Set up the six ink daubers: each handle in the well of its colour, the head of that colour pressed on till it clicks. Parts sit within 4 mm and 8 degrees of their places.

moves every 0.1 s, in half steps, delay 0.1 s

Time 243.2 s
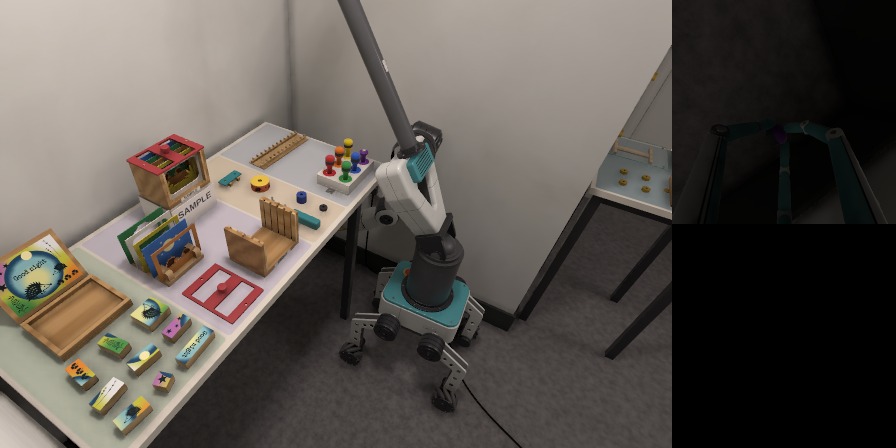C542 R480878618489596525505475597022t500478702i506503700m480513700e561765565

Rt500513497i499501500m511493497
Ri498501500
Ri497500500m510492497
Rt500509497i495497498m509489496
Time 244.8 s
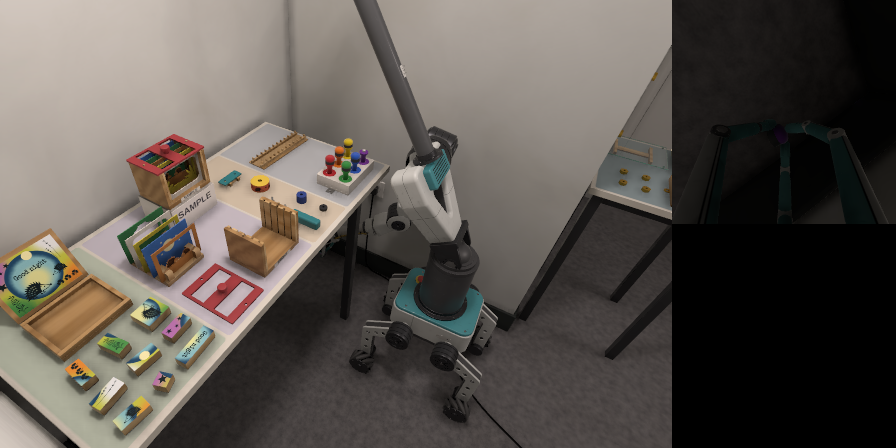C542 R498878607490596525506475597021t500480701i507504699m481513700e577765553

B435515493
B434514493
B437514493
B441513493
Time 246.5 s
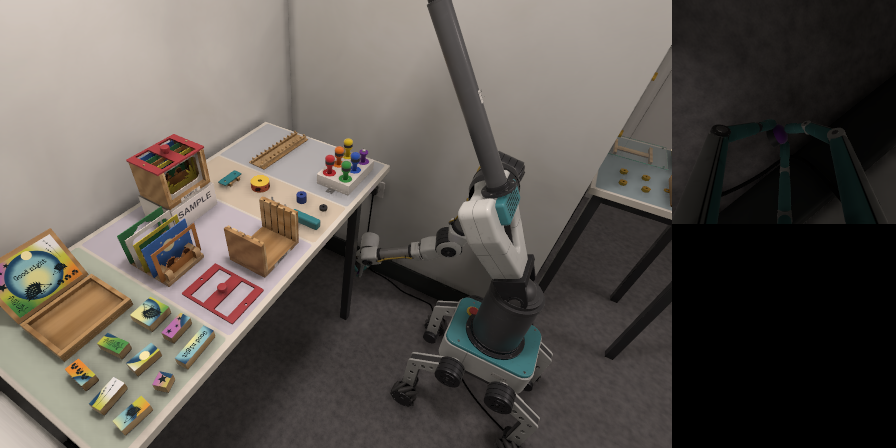C542 R540877578490596526509475596021t500479701i506504699m481513700e620766520

R575462442506492523500
R588450429510490530500
R591438423512486533500e685486433
R591428419512486538500
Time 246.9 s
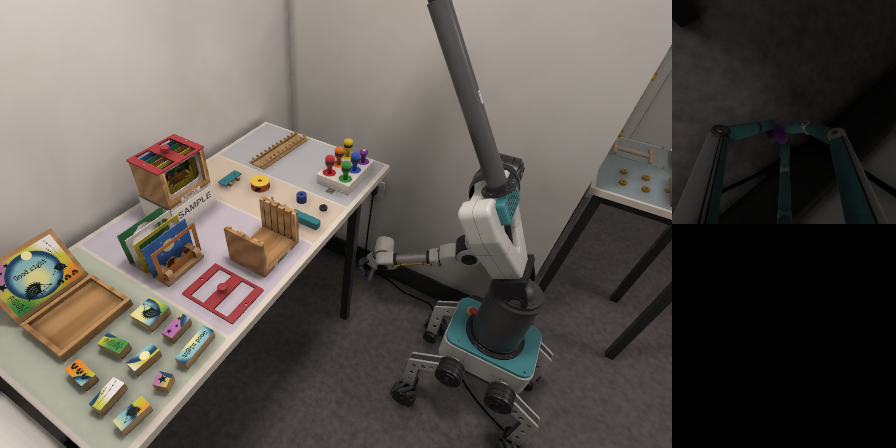C542 R551872569477593528508473596021t500479701i506504699m481513700e646767510

R586420416511484539500
R579416417512484542500
R572414422513482540500
R563416429513484540500
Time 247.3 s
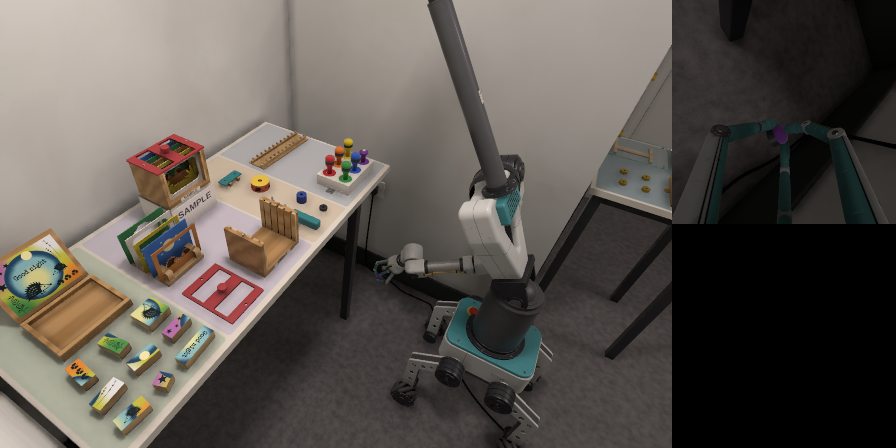C542 R563859556455584531506468595021t500479701i506504699m481513700e674759498

R553420437512484538500
R542430445509488534500
R532442456510490528500
R524454467507492522500
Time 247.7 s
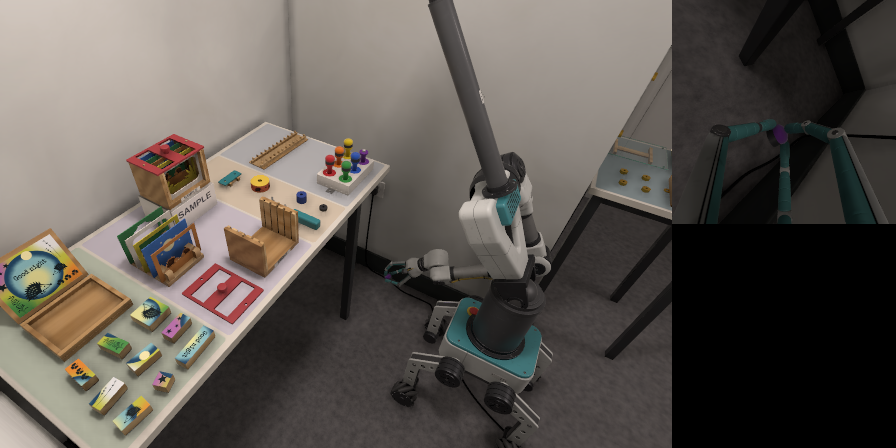C542 R570846547437571531505464593021t500479701i506504699m481513700e687749486

R517468475505494516500
R511480488
R506490492502498505500
R501494498
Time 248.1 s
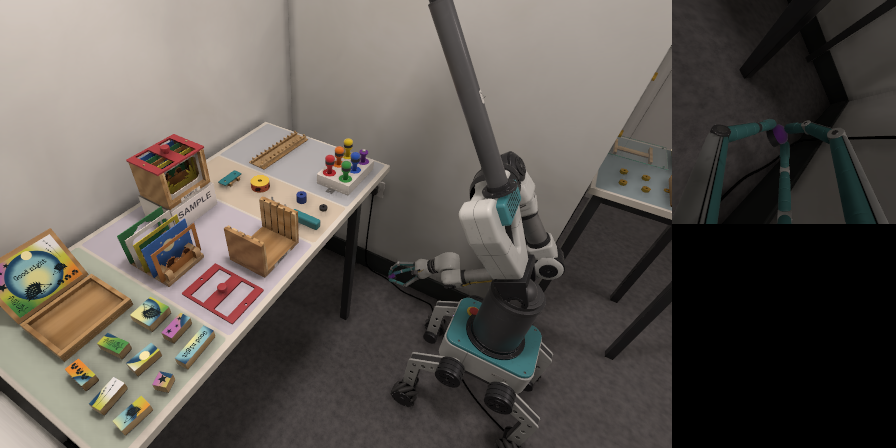C542 R573841543431565531506462592021t500479701i506504699m481513700e690746482

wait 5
R500498500
hold
hold
R498496499
R497492501e498498504
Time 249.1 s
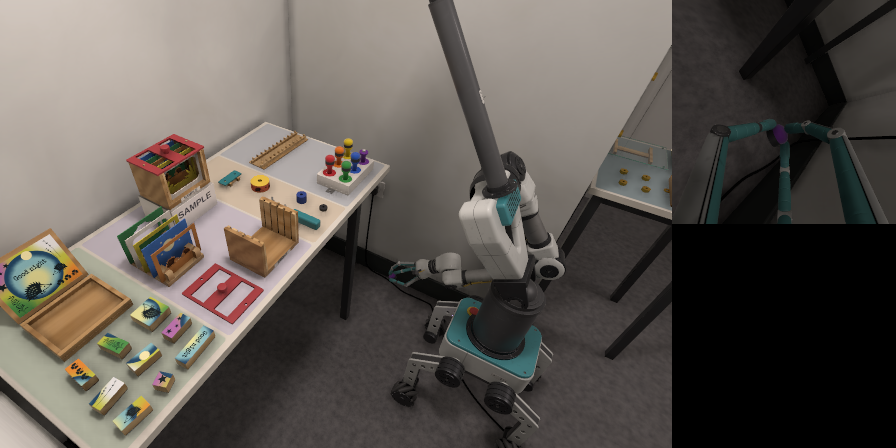C542 R573840543430564531506462592021t500479701i506504699m481513700e690746482

R496482503e497494501
R496472503502500501500e498486499
R497464501e502480496
R497458501e504474497
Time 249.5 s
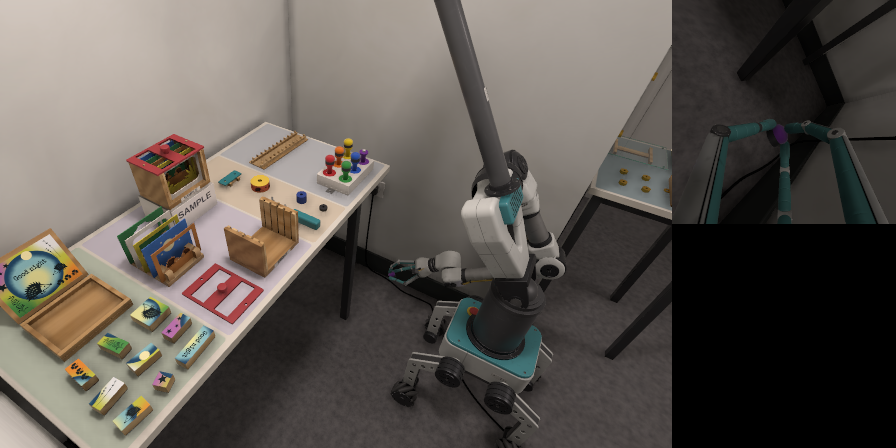C542 R572837543429564531506461592021t500479701i506504699m481513700e690744481

R498450499e505468498
R497440501e507462499
R498432499502500501500e510458498
R498428499e512456499
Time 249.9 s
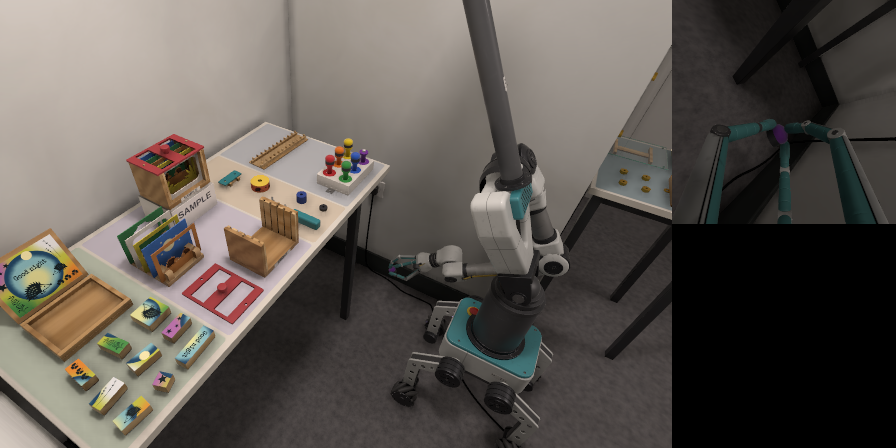C542 R571828544429563531506461592021t500479701i506504699m481513700e691738480

R500432500e512456499
R500438500e507458499
R500440500e507458499
R501440498e505458498
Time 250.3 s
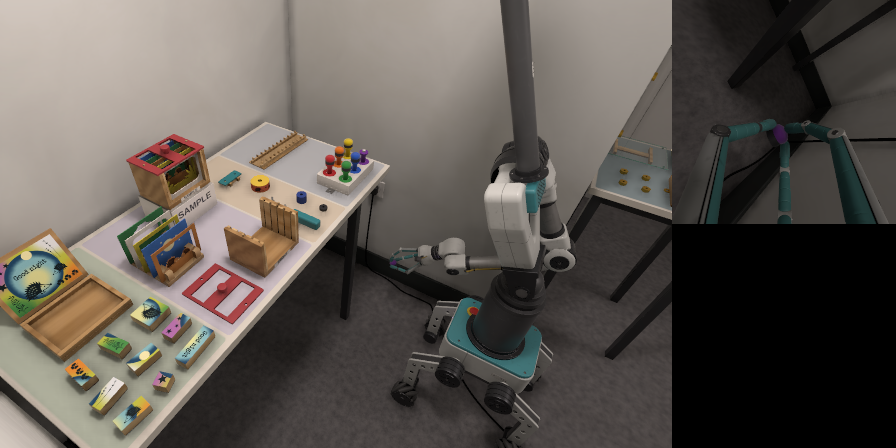C542 R571817544429563532506460592021t500479701i506504699m481513700e693731480

R501440498e505458498
R501444498e505458498
R500442500e504458500
R499444497e504458500
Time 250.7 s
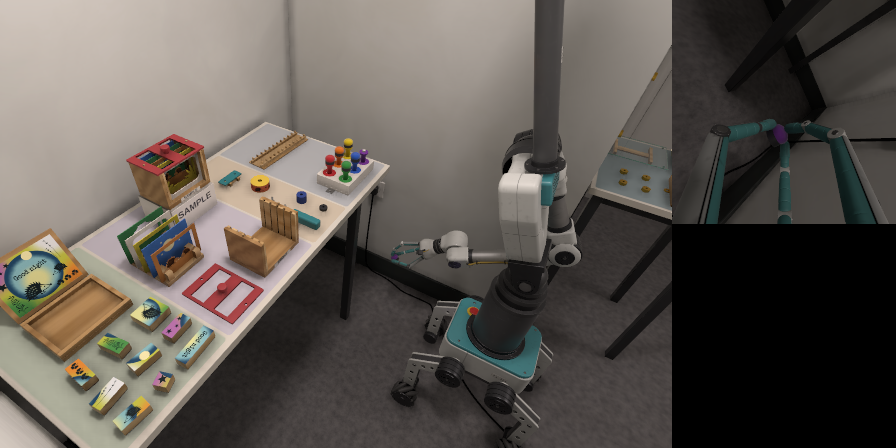C542 R571808544429563532506460592021t500479701i506504699m481513700e694724479

R501444498e503458499
R501448498e503458499
R501442498e503456499
R501442498e503454499
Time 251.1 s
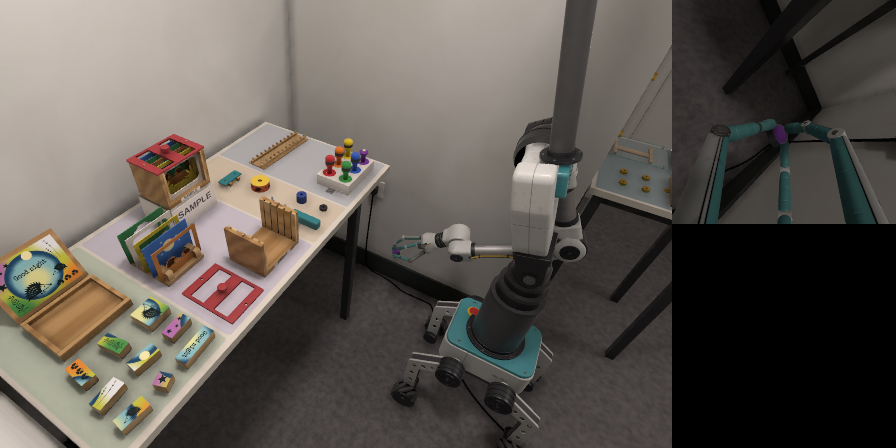C542 R571799544429563532506461592021t500479701i506504699m481513700e694717478

R501440498e504452497
R501442498e503452499
R501440498e504452497
R501442498e504452497
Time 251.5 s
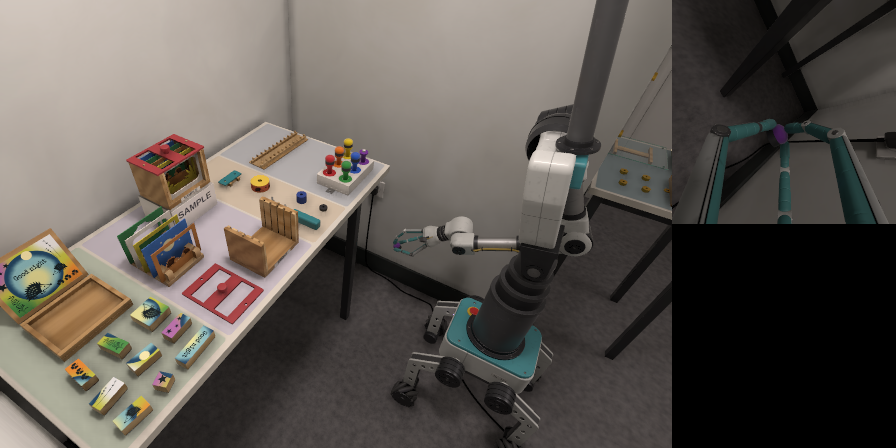C542 R571790544429563532506460592021t500479701i506504699m481513700e695709478

R501442498e504452497
R501444498e501452498
R501442498e502450496
R501444498498500499500e501450498
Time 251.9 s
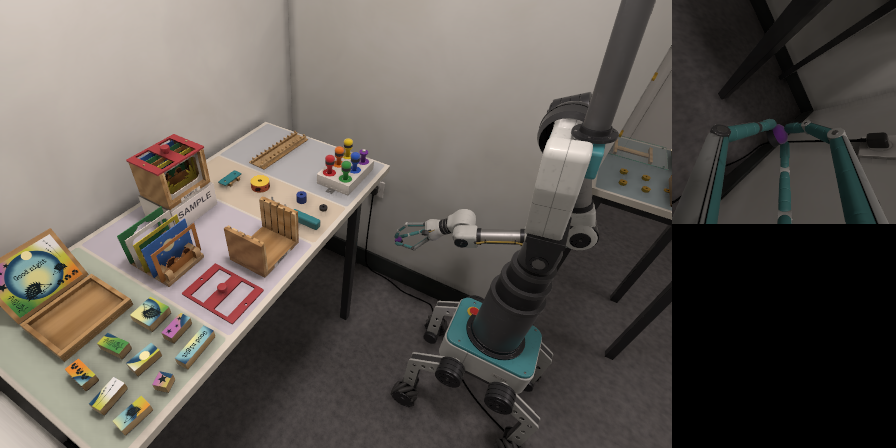C542 R571782544429563532506460592021t500479701i506504699m481513700e695703477

R504442497e502450496
R504444497e501450498
R502444496e502450496
R501446498e501450498
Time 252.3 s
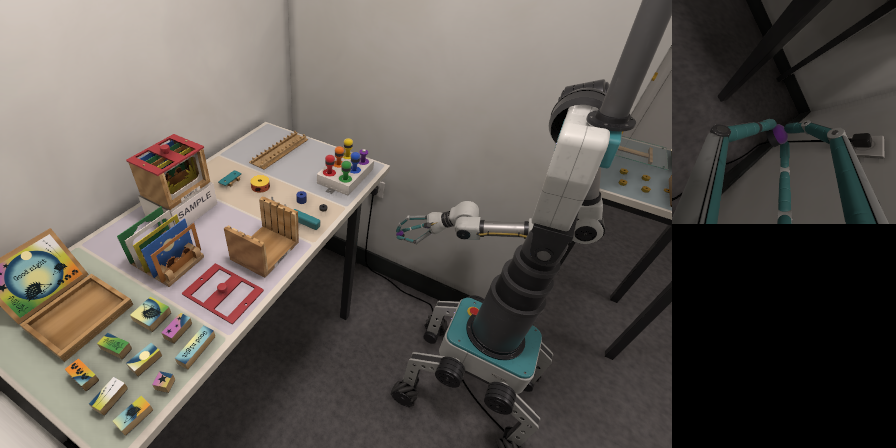C542 R572772543429564531506461592021t500479701i506504699m481513700e695693476

R501446498e499450497
R503444499e499448497
R504442497e500446496
R504440497e502446496
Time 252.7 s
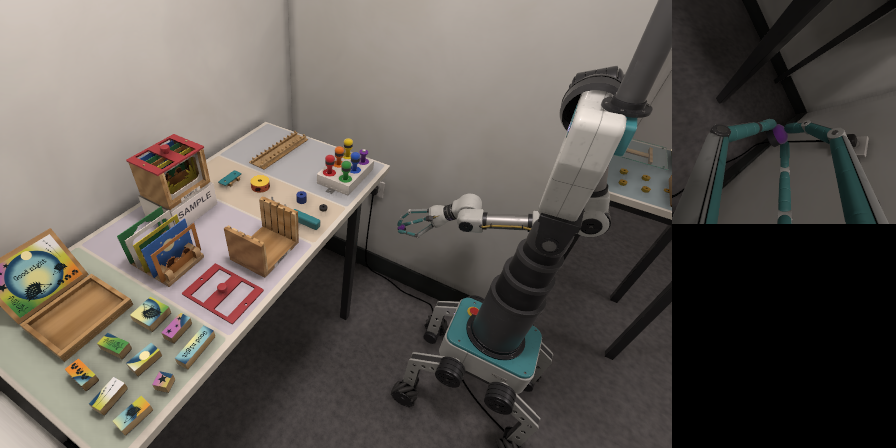C542 R572763543429563531506461592021t500479701i506504699m481513700e695685475

R502444496e499448497
R501446498e499448497
R501444498e497448496
R501444498e497448496
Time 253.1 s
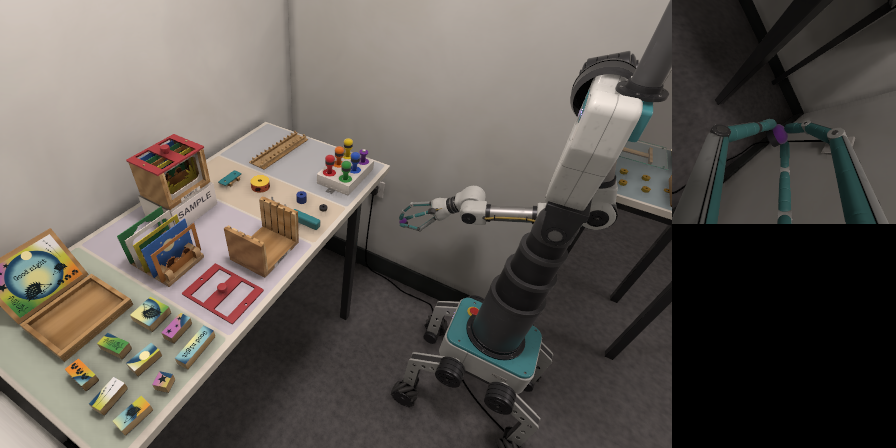C542 R572755543429564531506461592021t500479701i506504699m481513700e694676474

R501446498e497448496
R501446498e496448495
R501448498e496448495
R501452498e494448495
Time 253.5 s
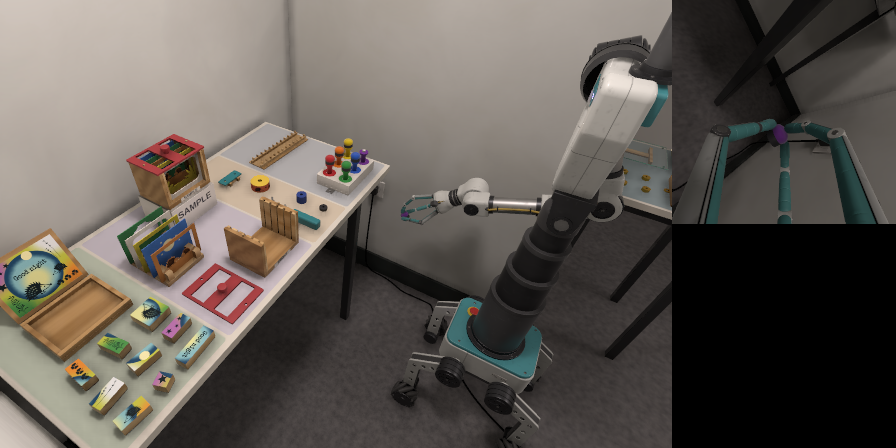C542 R573746543429564531506461592021t500479701i506504699m481513700e694668473

R501460498e493452496
R501468498499500497500e493462496
R501478498e493476496
Re496488495
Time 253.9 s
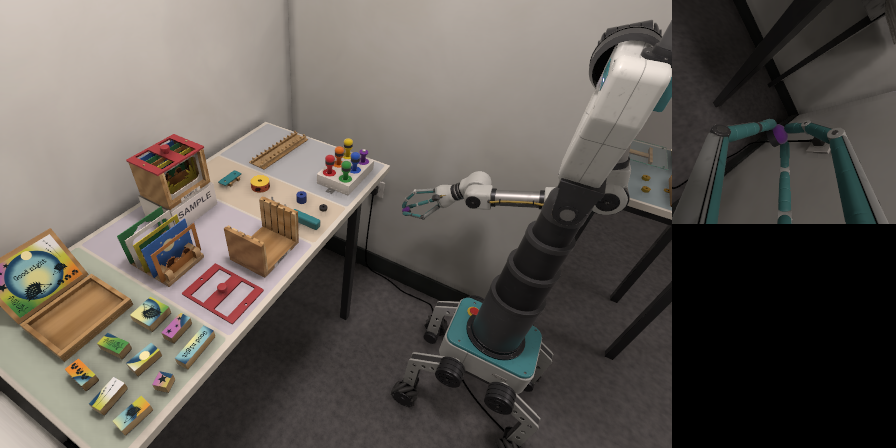C542 R573741543430564531505462592021t500479701i506504699m481513700e693661471

R499492497500500500500
hold
hold
hold
R499472497501500503500
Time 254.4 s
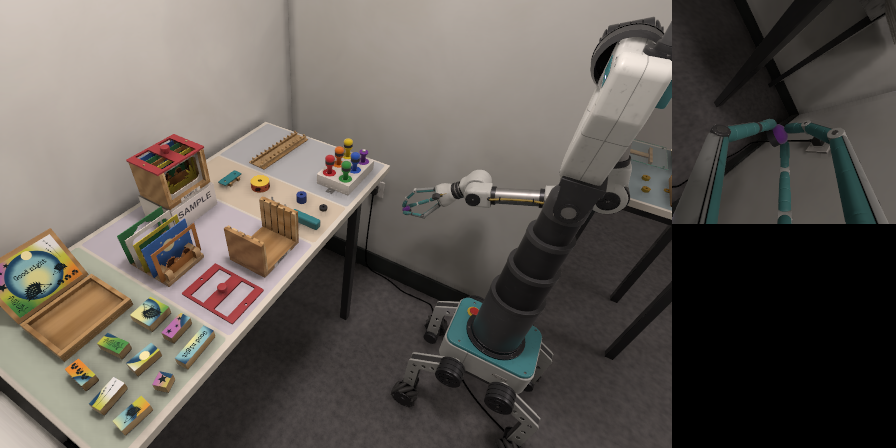C542 R573740543430564531505462592021t500479701i506504699m481513700e692661471

R499446497504498506500
R496410495505496512500
R492386494505496516500
R484370487505494521500
